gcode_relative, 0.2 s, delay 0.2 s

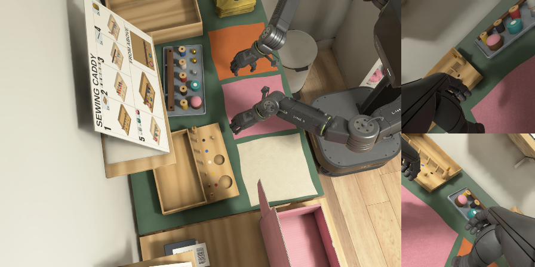R 636 -87 124, -1 0 -100, 100 -1 -1, 48, tips 13 9 105, 18 70 105, 3 70 105, -10 70 102, -23 72 92. L 684 102 63, 0 0 -100, -100 1 0, 48, tips 12 -9 104, 18 -70 105, 3 -69 105, -10 -70 102, -23 -72 92. Base. Camera 893 640 1458, -3 -36 -93, -98 20 -4

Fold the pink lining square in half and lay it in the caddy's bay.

T1 G91 G1 X11.0 Y0.3 Z-28.2 A0.0 B0.0 C0.0 S48.5
T2 G91 G1 X0.3 Y0.1 Z-10.9 A0.0 B0.0 C0.0 S48.4
